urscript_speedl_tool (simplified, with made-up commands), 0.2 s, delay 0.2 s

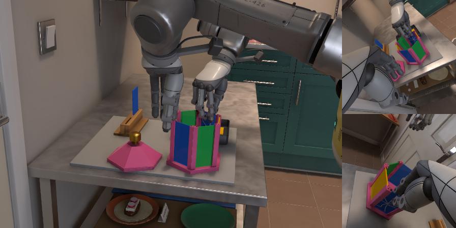R 116 353 960, -4 100 -4, -64 -5 -76, 0, tips 17 42 135, 26 55 136, 7 55 134, -11 43 69. L 6 265 697, 0 100 0, -2 0 -100, 42, tips 14 -22 134, 25 -80 135, 6 -80 135, -11 -80 131. Base. Camera 477, 1 34 94, 100 -4 0

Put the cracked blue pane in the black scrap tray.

right: speedl(in_tool([0.000, 0.008, -0.081, 0.00, 0.00, 0.00]), a=5)
right: rq_move(254)
right: set_thumb([0.000, 0.000, 0.000])
right: set_index([0.000, 0.000, 0.000])
right: set_middle([0.000, 0.000, 0.000])
right: set_ring([0.000, 0.003, -0.009])
left: speedl(in_tool([0.000, 0.000, 0.000, 0.00, 0.00, 0.00]), a=5)
left: rq_move(151)
left: set_thumb([0.000, 0.000, 0.000])
left: set_index([0.000, 0.000, 0.000])
left: set_middle([0.000, 0.000, 0.000])
left: set_ring([0.000, 0.000, 0.000])
set_base([0.000, 0.000, 0.00])
